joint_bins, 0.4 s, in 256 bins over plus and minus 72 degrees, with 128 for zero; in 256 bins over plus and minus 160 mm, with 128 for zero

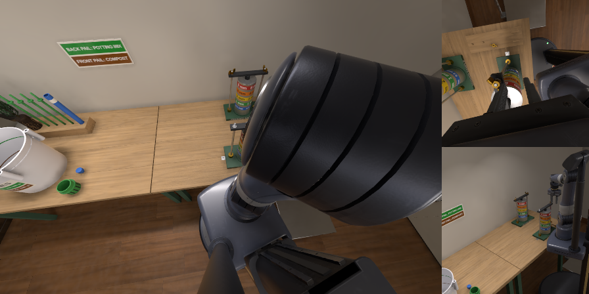R joints 51 -3 109 0 73 46, 226 -208 1117, 0 -1 -100, -99 12 0, 37. Torso joints 547. Base. Head -23 61. Camera 1 127 1555, 45 -19 -87, -38 -92 0

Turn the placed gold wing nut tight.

122 135 121 128 127 107 86 128 128 128 128 128 128
